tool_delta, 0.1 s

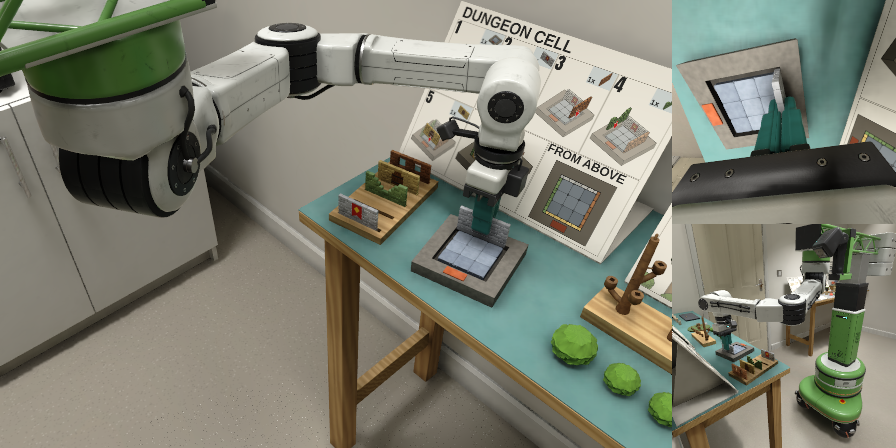R 227 621 715, 0 100 0, 56 0 83, 5. Camera 675, -1 66 75, 100 1 0

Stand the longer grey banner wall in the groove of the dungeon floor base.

R501499508500500500495
